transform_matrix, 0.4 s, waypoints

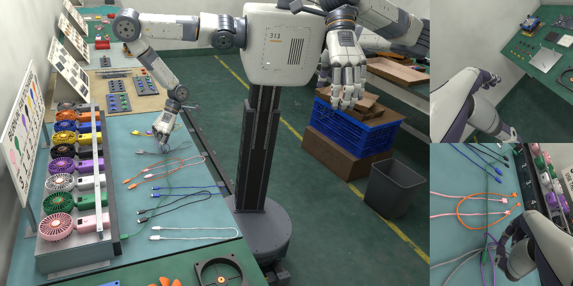R 145 -450 48, -6 -20 -98, 95 -32 0, 0, tips 18 39 107, 19 52 108, 7 44 64, -9 41 57, -21 41 52. L 607 -16 497, 0 0 -100, -100 0 0, 96, tips 15 12 123, 21 -106 124, 4 -106 125, -13 -107 122, -28 -104 102. Base. Camera 1285 -321 791, -84 6 -54, 4 100 5
right matrix: 0.309 0.949 -0.064 0.145 0.928 -0.315 -0.197 -0.450 -0.207 0.002 -0.978 0.048; gripper: 0.000; thumb: 0.018 0.039 0.107; index: 0.019 0.052 0.108; middle: 0.007 0.044 0.064; ring: -0.009 0.041 0.057; little: -0.021 0.041 0.052
left matrix: 0.001 -1.000 -0.001 0.607 -1.000 -0.001 0.000 -0.016 0.000 0.001 -1.000 0.497; gripper: 0.096; thumb: 0.015 0.012 0.123; index: 0.021 -0.106 0.124; middle: 0.004 -0.106 0.125; ring: -0.013 -0.107 0.122; little: -0.028 -0.104 0.102
base: 0.000 0.000 0.000

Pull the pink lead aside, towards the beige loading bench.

right matrix: 0.185 0.982 -0.037 0.101 0.961 -0.188 -0.205 -0.462 -0.208 0.002 -0.978 0.069; thumb: 0.019 0.046 0.103; index: 0.020 0.045 0.103; middle: 0.007 0.045 0.063; ring: -0.010 0.043 0.056; little: -0.021 0.042 0.051
left matrix: 0.001 -1.000 -0.001 0.607 -1.000 -0.001 0.000 -0.015 0.000 0.001 -1.000 0.497
base: 0.000 0.000 -0.001
